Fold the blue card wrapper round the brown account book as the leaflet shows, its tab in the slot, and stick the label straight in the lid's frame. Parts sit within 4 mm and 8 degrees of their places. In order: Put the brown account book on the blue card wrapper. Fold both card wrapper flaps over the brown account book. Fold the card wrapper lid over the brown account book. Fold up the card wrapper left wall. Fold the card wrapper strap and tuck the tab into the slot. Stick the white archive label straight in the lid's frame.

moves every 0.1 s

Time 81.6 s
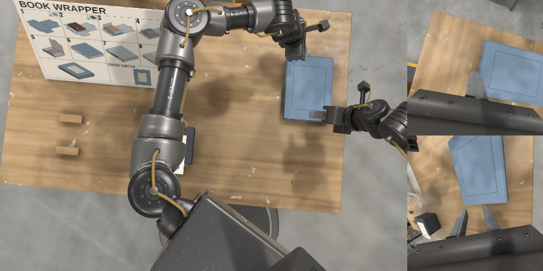C585 R579796288455588513589546495034e644718230 L576806343545589497494499400000e488724332

R492545473491496505500 L518512515501500494500
R496546487494498503500 L511521507501500496500
R498532502 L504520494
R500516513 L500512485500500499500
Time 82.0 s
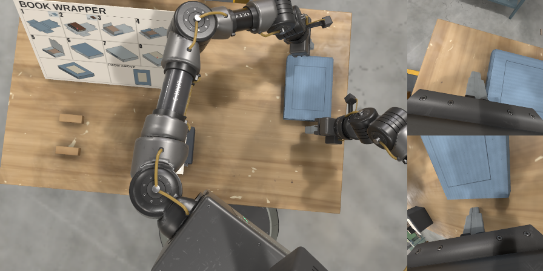C585 R577813282450587503586550494000e642729230 L582813346550587497494500400000e491730331

R500504517 L498504482
R501501513 L498500486
R501499508 L499499492
hold
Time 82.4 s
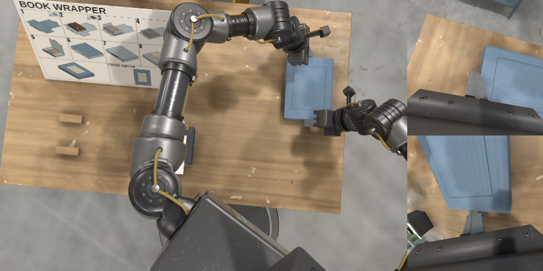C585 R577814287450587502586550494000e638729234 L581814340550586498494501400000e489731331

hold
R500499500 L501499500
R500498497 L501499502
R500498495 L501498504
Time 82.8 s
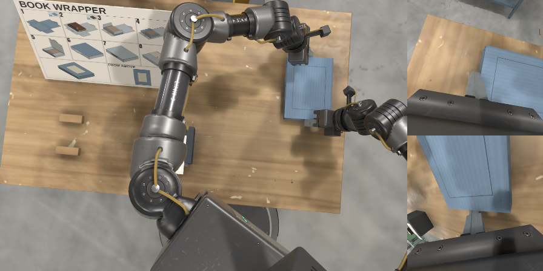C585 R577814287450587503587550494000e638729233 L581813341550586497494500400000e489731331

R500499495 L500498505
R500499497 L500499503
hold
hold
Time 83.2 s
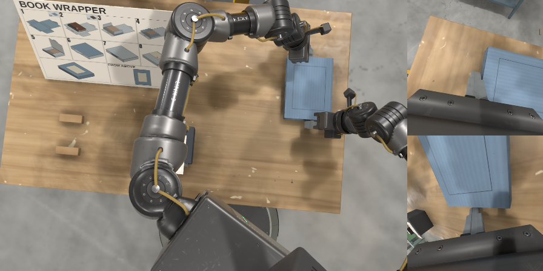C585 R577813286450587503587550494000e639729232 L581813342550586497494500400000e490730331

R500500499
hold
R500498499 L500497500
R500491500e500490500 L500491500e501488501
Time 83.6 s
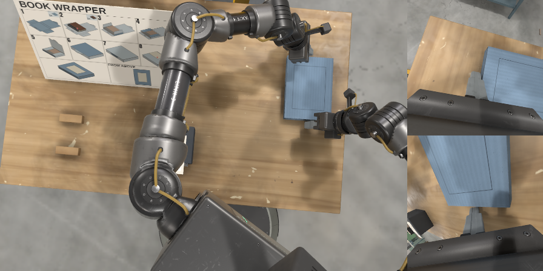C585 R577813285450587503586550494000e639729232 L581812342550586497494500400000e490730331

R500482500e500481500 L500482500e501480501
R500475500e500476500 L500475500e500476500
R499474499e500476500 L499474499e499476500
R500475500e500475500 L500474500e500475500
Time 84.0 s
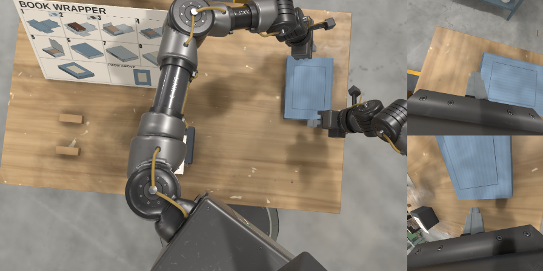C585 R577802285450587503587550494000e640720232 L581802342550586497494500400000e490721331

R500480500e499478500 L500480500e501478500
R500488500e499486500 L500488500e501486499
hold
R500500500
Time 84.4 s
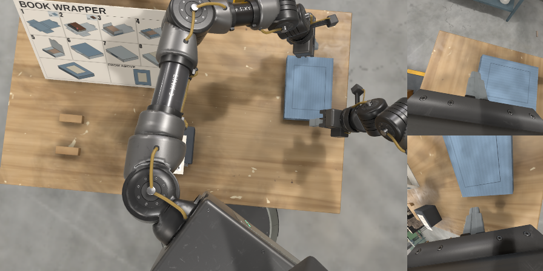C585 R577798285450587503587550494000e639714232 L581798342550586497494500400000e490715331

hold
hold
hold
R488495495501501503532 L498499498500499499500
R475489490502503506500 L495499496
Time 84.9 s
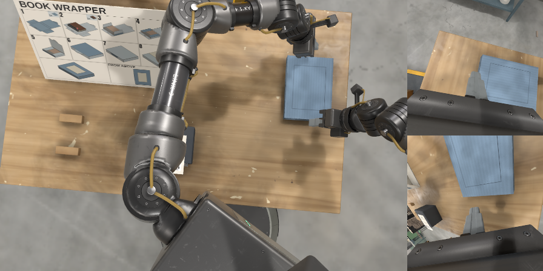C585 R576798285449586504586551494000e640714232 L581798342551586497494500400000e489715331

R462485484502505508500 L491499494500498498500
R453481481503507509500 L490497493500498498500
R448480479503507511500 L488498492500498498500
R447480479503507512500 L488497492500498497500
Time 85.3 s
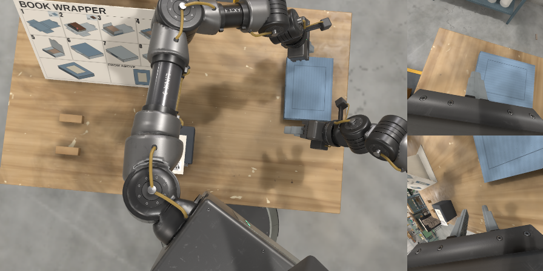C585 R558791277439579512578562489032e643721227 L577797339553585499497501400000e483716332

R448482479503507512500 L488498491500497497500
R448483479504508512500e494525494 L489498491500497497500
R447485478504508512500 L488498491500498497500
R448488478504508512500 L487497491500498498500
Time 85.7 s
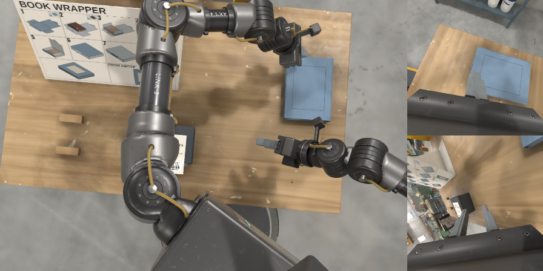C585 R536784269429567523565574484032e640731224 L572797336556583501501501400000e475717332

R447492477504508513500 L487497491500497497500
R448495477504508513500 L487497491500497497500
R448499476504508514500 L486498491500497497500
R448503475504509514500 L486496491500497497500
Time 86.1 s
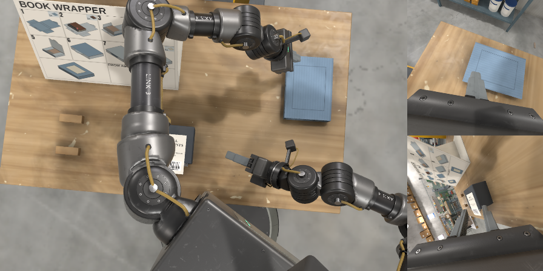C585 R514781259421551534548586482032e630751219 L567795332560580504505501400000e466718331

R450507475504509514500e460565456 L485497490500497497500
R451510474504509514500e454564446 L485497490500498497500
R455513475505509513500e451557438 L486497490500498497500
R459515476505509512500e451547437 L487497491500498497500
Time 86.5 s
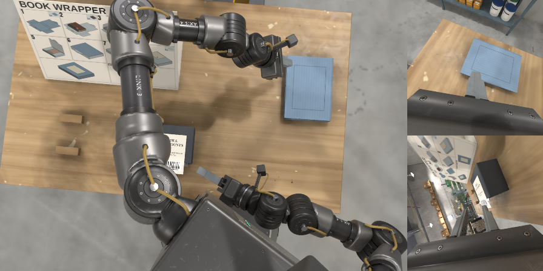C585 R494785249418534547528594481032e612777199 L561794328563578506509501400000e458719330

R467513480504507510500e459532449 L489498493500498498500
R478509487503505507500 L493498495500498499500
R489505494 L497499499500499499500
hold
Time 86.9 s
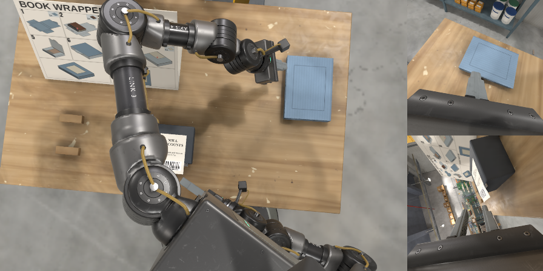C585 R484789243419523554517597483032e600786183 L557793326564576508511501401000e453719329

hold
hold
hold
R497508502502501502500
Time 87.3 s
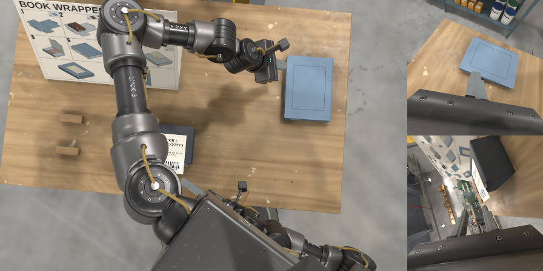C585 R484789243419523554517597484032e600786183 L557793326565576508511501401000e453719329

R493516505505501503500
R488522508507500504500
R486523510507500505500
R484518512
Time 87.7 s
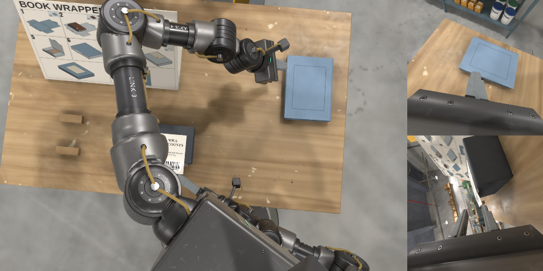C585 R480797246418514556511599492032e595787181 L557793326565576508511501401000e453719329

R483509512502501501500
R484505511
R487503509500500500500
R493501505
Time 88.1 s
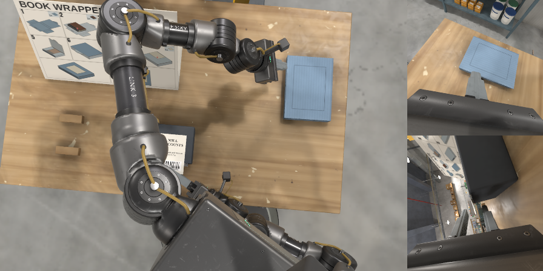C585 R473800250418512557510599493032e587788184 L557793326565576508511501401000e453719329

R498501502
hold
R500500500500500500468
hold
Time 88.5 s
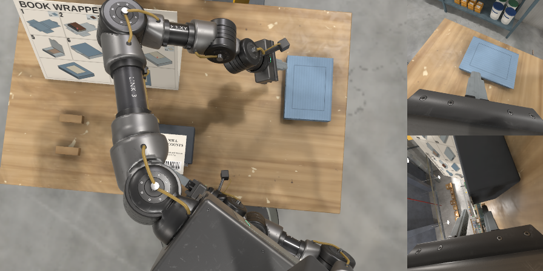C585 R473800251418512556510599493032e587788185 L557793326565576508511501401000e453719329

hold
hold
hold
hold
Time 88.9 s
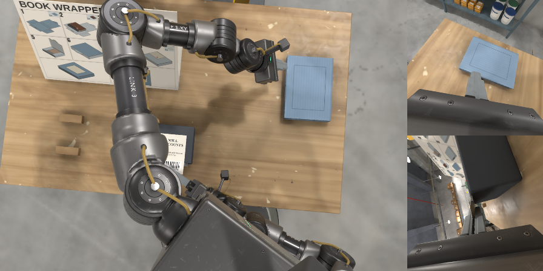C585 R473799251418511556508599493002e586788185 L557793326565576508511501401000e453719329

hold
hold
hold
hold
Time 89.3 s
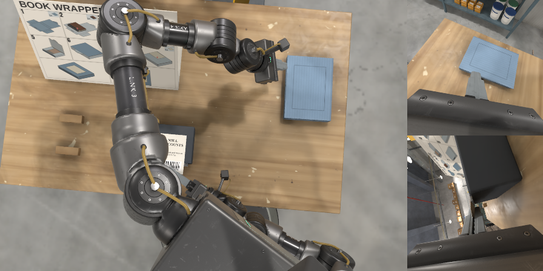C585 R473799251418510557507600494002e586788184 L557793326565576508511501401000e453719329

R501501500496500498500
R501499501492500498500
R501496502487500499500
R501494503484500500500
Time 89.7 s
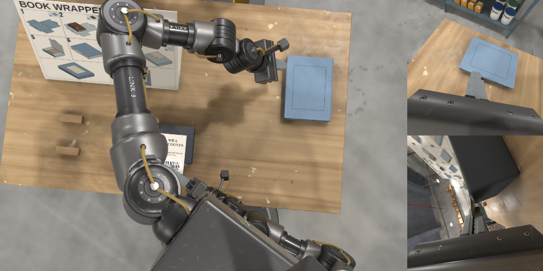C585 R473798251418516555506598480002e587788185 L557793326565576508511501401000e453719329

R501492504482500501500
R501491506481500501500
R501490507480500501500
R501489508480500501500
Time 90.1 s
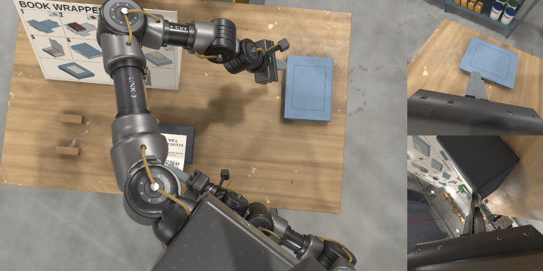C585 R473794253417526550501589455001e587787188 L557793326565576508511501401000e453719329

R501488509479500501500
R501485510480500501500
R502481512483500502500e501488529
R502478514488501502500e500488529
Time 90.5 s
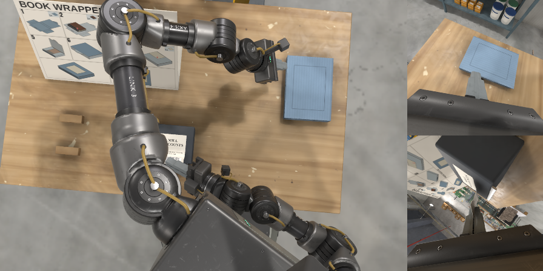C585 R473787258417534544496575434000e586784197 L557793326565576508511501401000e453719329

R502475516494501501500e502486530
R502471517500500501500e503486529
R502470517506500500500e502488523
R504469515510500499500e503491517 L500500499
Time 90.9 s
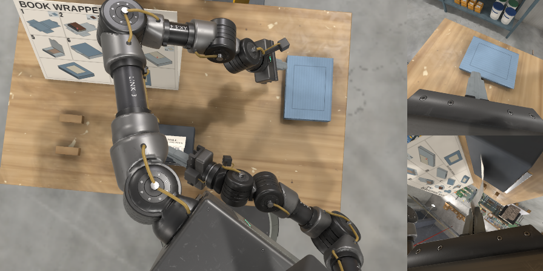C585 R474776265417532545495576435000e587779207 L557794326565576508511500401000e453719329

R517475514512500499500e516491511
R532480514511499499500e531491507
R546488514509498499500
R553494514507498500500
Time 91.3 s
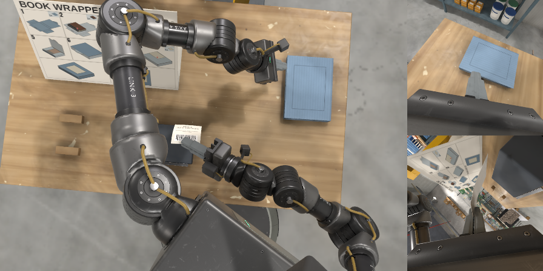C585 R488769270416527548497585447000e597775211 L557794326565576508511501401000e453719329

R556499514505499500500
R555502513504500500500
R554504513504500500500
R554506513505500500500
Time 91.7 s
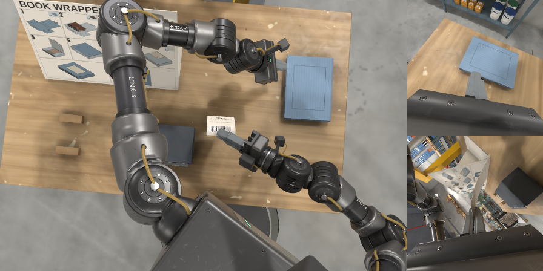C585 R511770276416524549497588452000e617770207 L557793326565576508511501401000e453719329

R554507515504500500500
R554508516504500500500
R553508518504500500500
R552510518504500500500 L501500500
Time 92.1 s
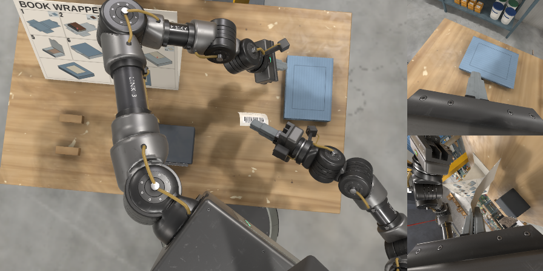C585 R533773283416521550497590457000e631765201 L557794326565576508511501401000e453719329

R552510520504500500500 L502501500
R551511521503500500500 L503503500
R551511524503500500500e517483503 L504505499
R549512526503500499500 L505506499
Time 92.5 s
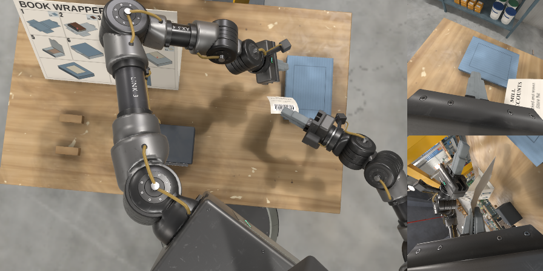C585 R555778293416519551497592462000e639759199 L559795326565576508511501401000e455720329

R546512530503500499500 L506506500
R543512533502500500500 L506506500
R538511536502500500500 L506506500
R532510537 L505505500
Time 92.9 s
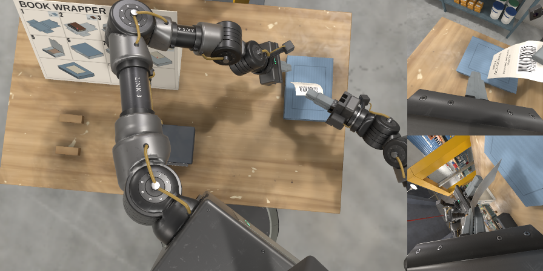C585 R572782307416517551498594465000e640752207 L561798326565576508511500401000e457722329

R523507531501501499500 L504504500
R516505523 L503503500
R508503511
R503501503500500500500
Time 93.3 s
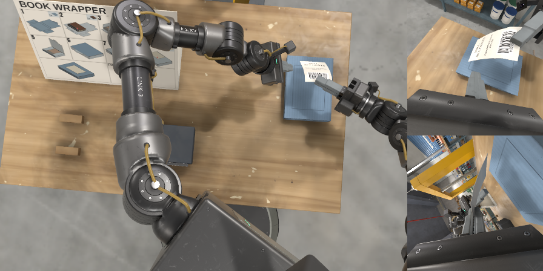C585 R577784315416517552498594466000e636748216 L562799326565576508511500401000e459723329

hold
hold
hold
R500508500
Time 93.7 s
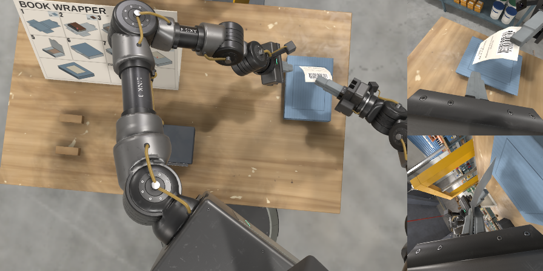C585 R578784315416517552498594466000e636748217 L562799326565576508511501401000e459723329

R499515498
R499517494
R500512491
R500507493
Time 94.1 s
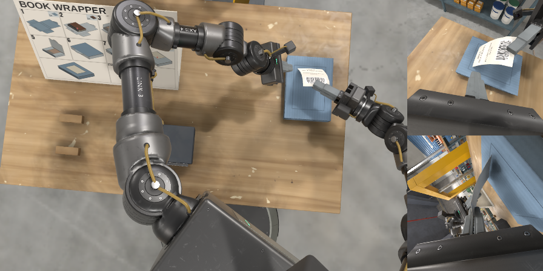C585 R577791312416517552498594466000e635750216 L562799326565576508511500401000e459723329

hold
hold
hold
hold
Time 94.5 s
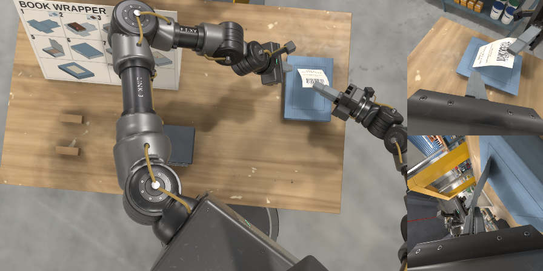C585 R577791312416517552498594466000e635751215 L562799326565576508511500401000e459723329

hold
R500506492500501500500 L511504499
R499512485500502500500 L521508498
R499518482500502500500 L528511497e530507501
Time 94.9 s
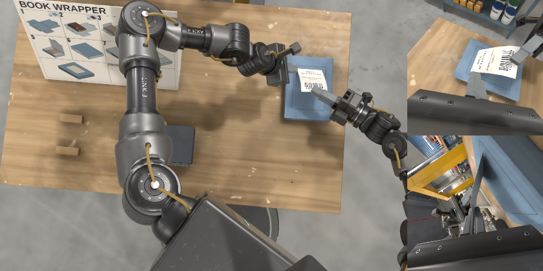C585 R577794308417517553497594466000e636753212 L568801325565576507511500401000e463725329

R500520484 L530511498
R499522487 L529512498
R499520491 L524513499
R499511495 L515514499
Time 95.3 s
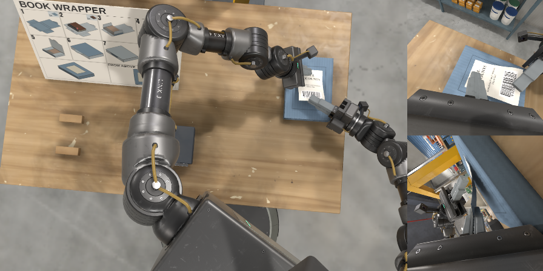C585 R577801304417517554497594466000e635757208 L579806325565576507511500401000e475728328

R499505497500500500514 L506514500
R500504498500500501513 L502510500
R500503498
hold
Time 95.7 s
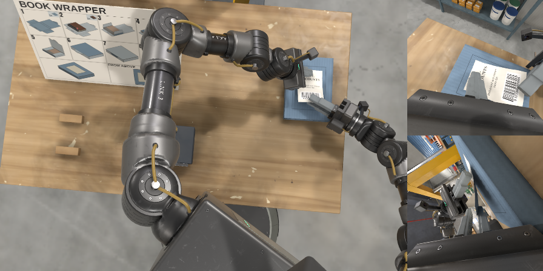C585 R576801304417518553499594466013e635756208 L580809325565576508511501401000e477731327

R500503499500501502513
R500500500 L500502500
R500497501500501502526
R500495501
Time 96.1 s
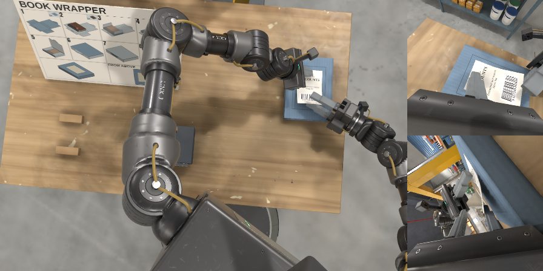C585 R576800304417517554498594466039e635756208 L580809325565576508511501401000e477731328

R500493501 L500501499
R502493493 L500500498
R505494484500500500500 L500498497
R507494478 L500497496
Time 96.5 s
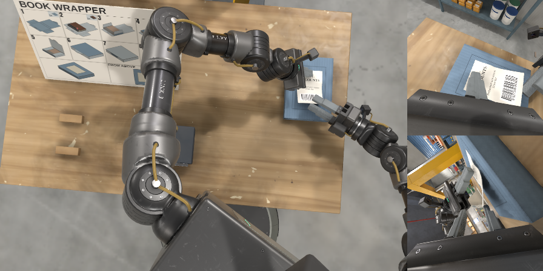C585 R578798300418517554497594466039e638757204 L580808324565576508511500401000e477731328

R509491477 L500495497
R517487480 L499495497
R526481483 L499495498
R532476486 L500496498
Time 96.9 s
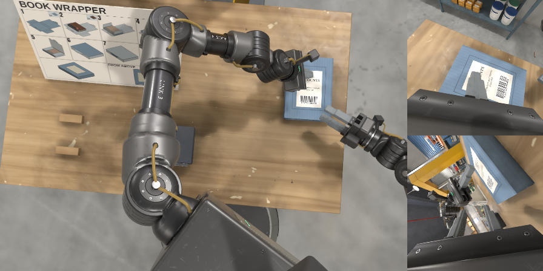C585 R586791292418517554497594466039e646755194 L579806323565576508511501401000e477730328

R533476487 L500497498
R526481490 L500497497
R517486494
R508493497
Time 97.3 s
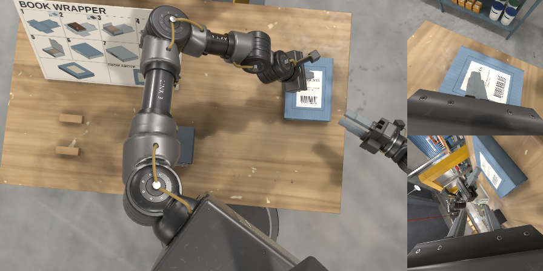C585 R596784289418517554497594466039e652749189 L580805322565576508511501401000e477729328

L499500499
R500500500 L499503495
L499507490
L500510491
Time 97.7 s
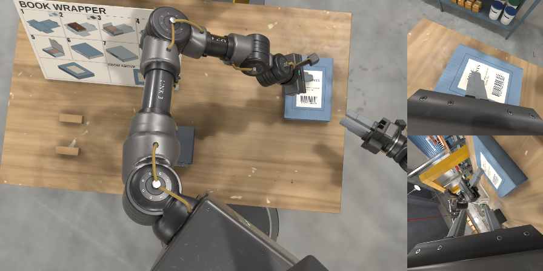C585 R596784289418517554497594466039e653749189 L579807320564576507511500401000e477730328

L500509495
L500498495
L499489491
L500492488
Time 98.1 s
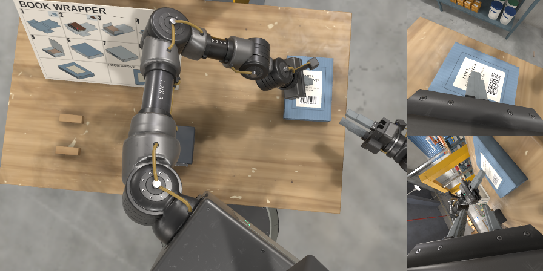C585 R596784289418517554497594466039e653749189 L579806317565576508511501401000e477731327

L499503488
L499510491
L500508496
L500498495
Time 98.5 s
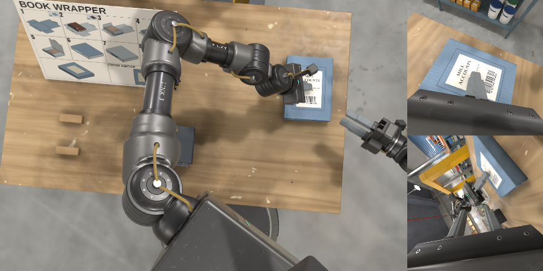C585 R596784289418517554497594466039e653749189 L579809314565576508511501401000e477733327

L499489490
L499492487
L499502487
L500510491
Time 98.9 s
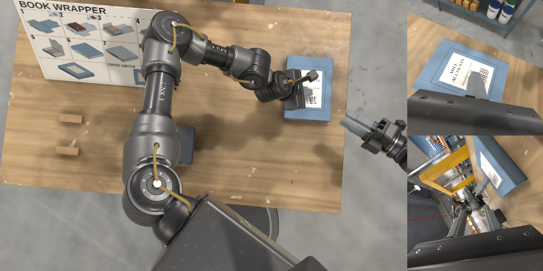C585 R596784288418517554497594466039e653749189 L579807309564576508511501401000e477733327

L500509496
L500498495
L499489490
L499492486
